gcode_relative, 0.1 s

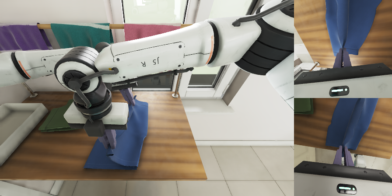R 320 118 121, 0 5 -100, 0 -100 -5, 9. L 545 75 83, 11 -22 -97, 2 98 -22, 4. Base. Head 0 42. Camera 154 0 467, 74 0 -67, 0 -100 0

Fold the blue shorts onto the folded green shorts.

T1 G91 G1 X-0.4 Y8.2 Z-7.5 A0.6 B-0.4 C-0.1 S5.4
T2 G91 G1 X0.1 Y5.2 Z-4.4 A-1.1 B0.6 C0.1 S0.0
